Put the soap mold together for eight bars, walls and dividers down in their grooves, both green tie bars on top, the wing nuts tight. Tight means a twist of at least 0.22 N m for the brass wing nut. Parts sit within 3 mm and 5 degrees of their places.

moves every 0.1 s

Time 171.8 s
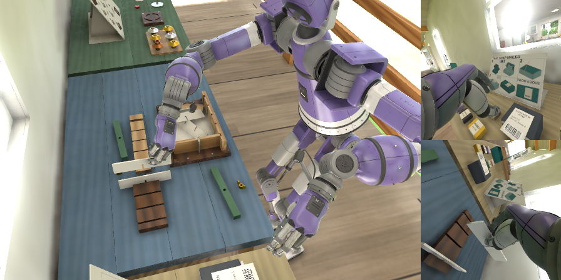C543 R457697438444582485525498403000t515539624i524553626m507554625r489540560e491666539 L537677358448583479527539588040t515481625i523426625m506426625r490460566e643649408

R499540499499500498500e505517501
R499537499499500499500
R500535500
R500533500
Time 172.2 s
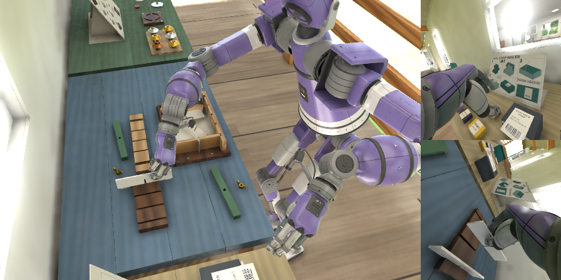C543 R456713437446583483525496403000t515539624i524553626m507554625r489540560e494673539 L537677358448583479527539588040t515481625i523426625m506426625r490460566e643649408

R500529500
R500521500
R500510501
hold
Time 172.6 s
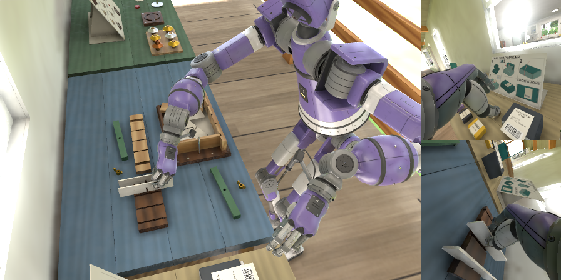C543 R456721437446583483525496403000t515539624i524553626m507554625r489540560e496678539 L537677358448583479527539588040t515481625i523426625m506426625r490460566e643649408

hold
hold
R500502499499500500500
R500504499
R500506500499500500500
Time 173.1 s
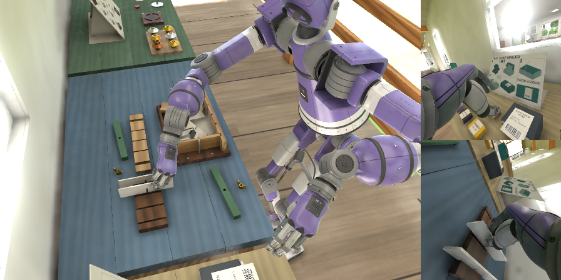C543 R456722437446582483525496403000t515539624i524553626m507554625r489540560e496678539 L537677358448583479527539588040t515481625i523426625m506426625r490460566e643649408

R500506500
R500507500499500501500
R501507500
R501508500500500500500
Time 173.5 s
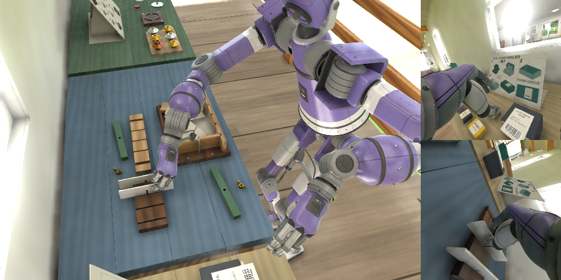C543 R456724437445582481525494403000t514539624i524552625m507554625r489540560e496680539 L538677358448583479527539588040t515481625i523426625m506426625r490460566e643649408

R500510501
R500510501
Rr501499501
Ri499494498
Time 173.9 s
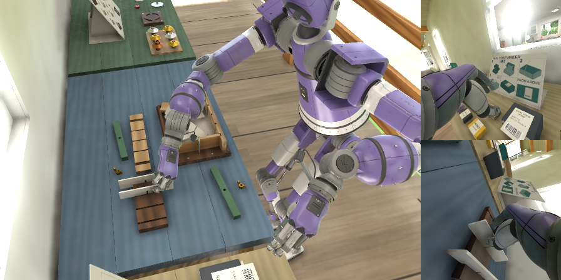C543 R457725436445581481525494403000t512540624i524553625m507555626r490540560e497680539 L538677358448583479527539588040t515481624i523426625m506426625r490460566e643649408

Rr500499501
Rt505511496r500499501
R499503503i498493497r500499501
R499500503r500499501
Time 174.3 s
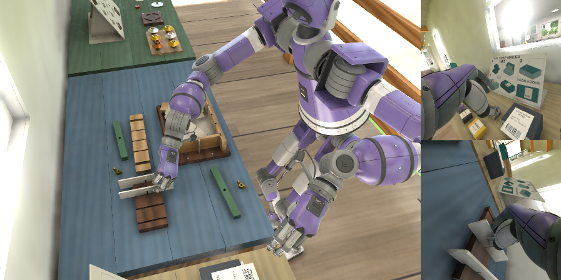C543 R457725437445582481525494403000t512541623i524553626m507556626r490538562e497680539 L538677358448583479527539588040t515481625i523426625m506426625r490460566e643649408

R499496502r500499501
R499494501
R499494500
hold
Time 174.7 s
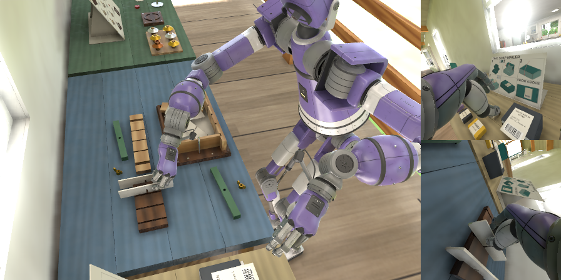C543 R456723437446582482525495403000t513540623i524553626m507556626r490537562e496679539 L537677358448583479527539588040t515481625i523426625m506426625r490460566e643649408

hold
hold
R500500500499500500500
R500501500498500500500
R500501501497500500500
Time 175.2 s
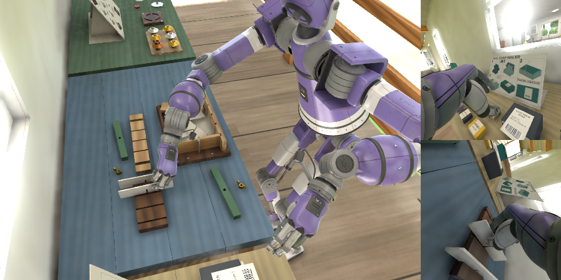C543 R456723437446582480525493403000t513540623i524553626m507556626r490537562e496679540 L537677358448583479527539588040t515481625i523426625m506426625r490460566e643649408

R500501501497500500500
R500500501497500500500
R501501501
R501501501498500500500
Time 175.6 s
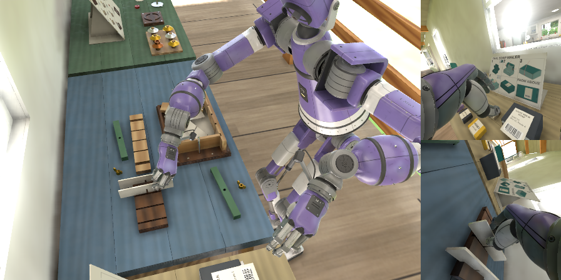C543 R456723437446581477525490404000t513540623i524553626m507556626r490537562e496681541 L537677358448583479527539588040t515481625i523426625m506426625r490460566e643649408

R500501500497500500500
R500501500497500500500
R500501501498500500500
R500500501498500500500
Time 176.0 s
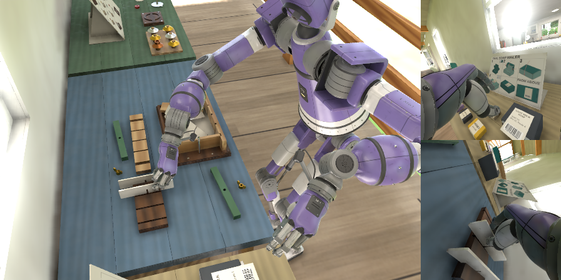C543 R457724437446580475525486404000t513540623i524553626m507556626r490537562e497682543 L537677358448583479527539588040t515481625i523426625m506426625r490460566e643649408

R500500501497499500500
R500501500497499500500
R500501500497500500500
hold
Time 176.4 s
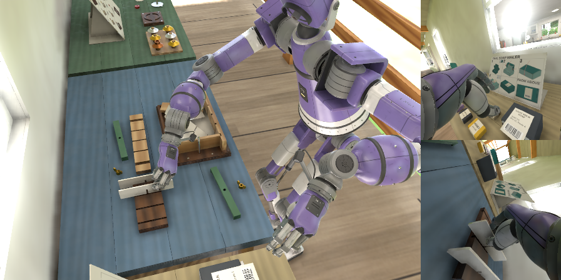C543 R456724438446579471525482405000t513540623i524553626m507556626r490537562e497683544 L537677358448583479527539588040t515481625i523426625m506426625r490460566e643649408

R500501501498500500500
R500500501
R500500501499500500500
hold
hold
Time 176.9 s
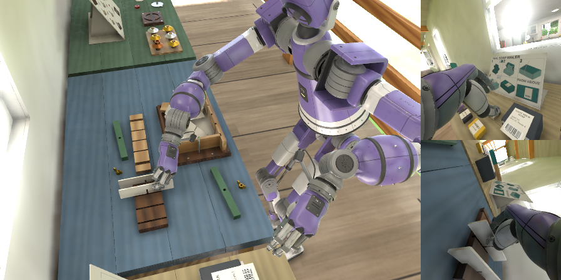C543 R456724438446579469525480405000t513540623i524553626m507556626r490537562e497684545 L537677358448583479527539588040t515481625i523426625m506426625r490460566e643649408

R500503500
R500505500
R500507500
R500506500
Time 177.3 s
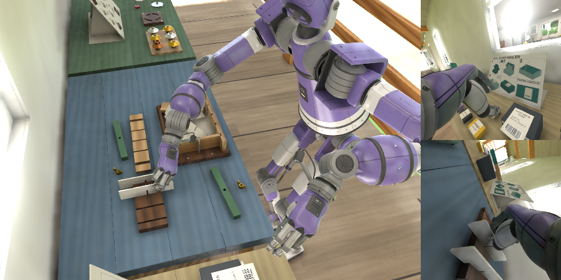C543 R456725438446579469525480405000t513540623i524553626m507555626r490537562e497685545 L537677358448583479527539588040t515481625i523426625m506426625r490460566e643649408

hold
hold
hold
R501503500
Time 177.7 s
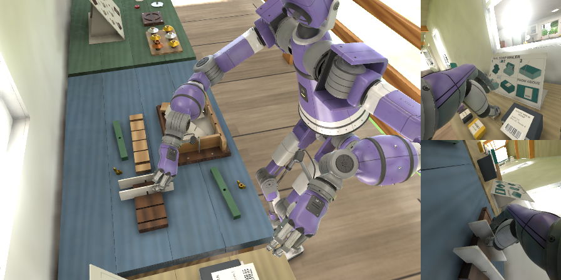C543 R456726438446579469525480405000t513540623i524553626m507555626r490537562e498685545 L537677358448583479527539588040t515481625i523426625m506426625r490460566e643649408

R500505500
R500504500
hold
R500501500
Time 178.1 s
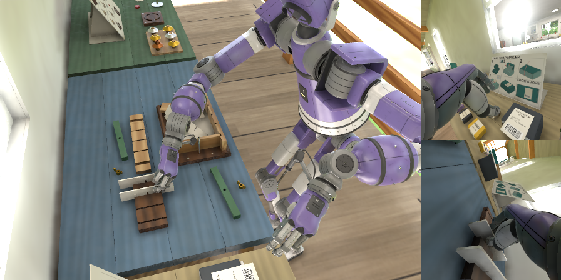C543 R457728438446579469525480405000t513540623i524553626m507555626r490537562e498685545 L537677358448583479527539588040t515481625i523426625m506426625r490460566e643649408

hold
Rt503508497i498495498m499495498r500499501
R500500500t501503499i500498499m500498499r500499500
Rt500499500i500501500m500501500r500501500
Rt500499500i500501500r500501499
Rt500498500i500502500m500502500
Rt501498500i500502500m500502500
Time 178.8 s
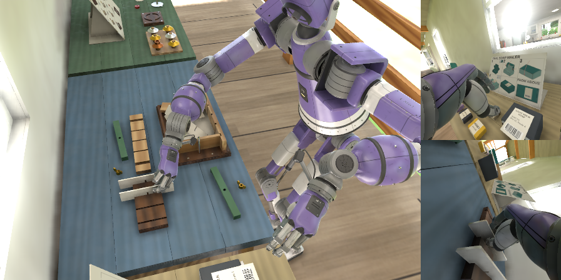C543 R457728438446579469525480405003t513538624i524555626m507557626r490538562e498685545 L537677358448583479527539588040t515481625i523426625m506426625r490460566e643649408

R500498500t501494500i500507500m500506500r500500501
R500492500t501491501i500510500m500508500r500501502
R500486500t501492501r500502503
R500483500i499504500
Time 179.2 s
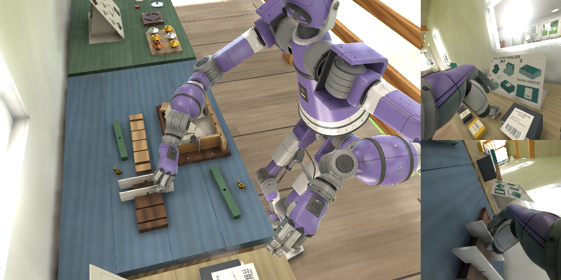C543 R457725438446579469525480405019t514530624i524564626m507565626r490539564e497684545 L537677358448583479527539588040t515481625i523426625m506426625r490460566e643649408

R500484500t501498500m499501499r500501502
R500490500r500501501
hold
hold
hold
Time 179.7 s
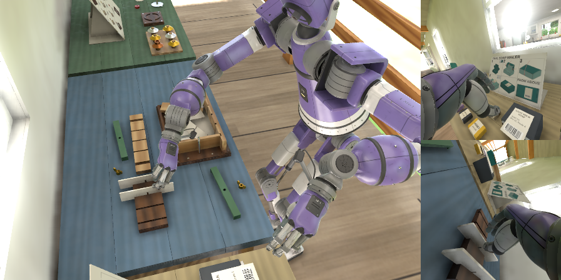C543 R457720438446579469525480405022t515529624i523565626m506566625r490540566e496683546 L537677358448583479527539588040t515481625i523426625m506426625r490460566e643649408

R499487500t500498500i500502500m500502500
R500472501500501500500e493486503
R500458503501503500500t500498500
R501455506504506500500
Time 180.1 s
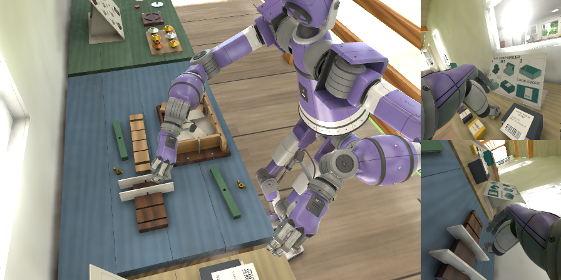C543 R456710438445579471524481405025t515527624i523567626m506567625r490540566e494678547 L537677358448583479527539588040t515481625i523426625m506426625r490460566e643648408

R501467511506511498500
R501481516508515498500
R500492518509517498500
R500493518509518497500
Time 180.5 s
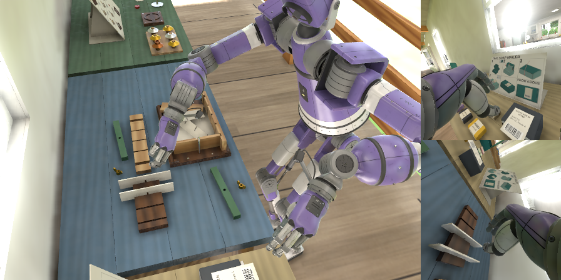C543 R457701444444582487508489401026t515526624i523567626m506568625r490540566e492674546 L537677358448583479527539588040t515481625i523426625m506426625r490460566e643648408

R500494517509517496500
R500495517509517496500
R500496517508517496500
R500496518508517495500
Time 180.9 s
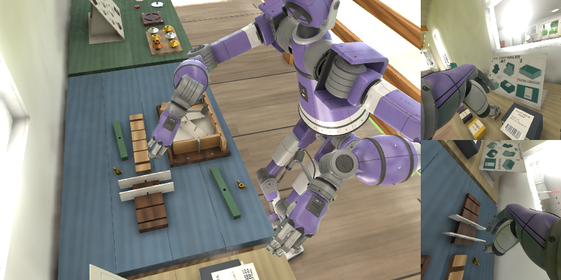C543 R457699454449585514479503402026t515526624i523567626m506568625r490540566e492671543 L537677358448583479527539588040t515481625i523426625m506426625r490460566e643648408

R499495517508517495500
R499496518508517494500
R499497518507517494500
R498497518507517493500
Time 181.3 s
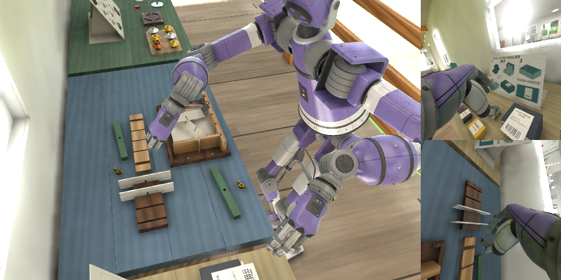C543 R456697462462586534457516411026t515526624i523567626m506568625r490540566e492668539 L537677358448583479527539588040t515481625i523426625m506426625r490460566e643648408

R498497518506517493500
R498497518506517493500
R499498519505517492500e498491495
R498498519505517492500e497487498
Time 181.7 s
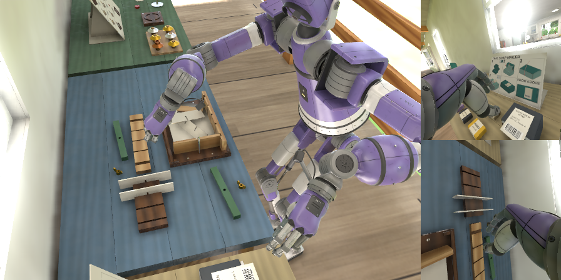C543 R457696470481586548439528426026t515526624i523567626m506568625r490540566e492665536 L537677358448583479527539588040t515481625i523426625m506426625r490460566e643649408

R497499520504517492500e495483501
R498499519504517491500e496480503
R498500520503517491500e495481504
R498499520502516491500e495482506
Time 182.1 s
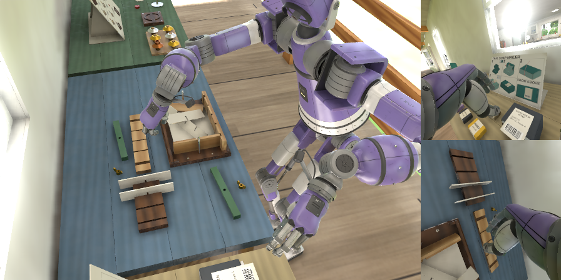C543 R456696479505583555427541445026t515526624i523567626m506568625r490540566e490657537 L537677358448583479527539588040t515481625i523426625m506426625r490460566e643649408

R497500521502516491500e496483507
R497500521501517491500e496484507
R497502520501517491500e497487508
R498502521500517491500e496487510
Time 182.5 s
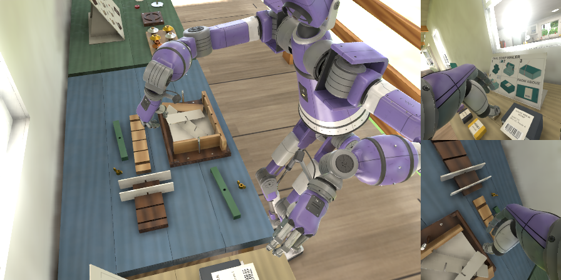C543 R456696487529580553422551464026t515526624i523567626m506568625r490540566e488651540 L537677358448583479527539588040t515481625i523426625m506426625r490460566e643649408

R498501522499517491500e495489512
R497502522499517491500e497496512
R498504522499517490500
R498503522498517490500
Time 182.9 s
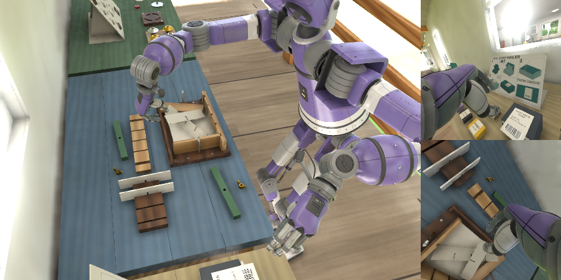C543 R456697495548576544423560481026t515526624i523567626m506568625r490540566e487649545 L537677358448583479527539588040t515481625i523426625m506426625r490460566e643648408

R498503522497517491500
R498504523497517492500e497502521
R499505523496517492500e496500523 L500500500
R499504523496517492500e498502524
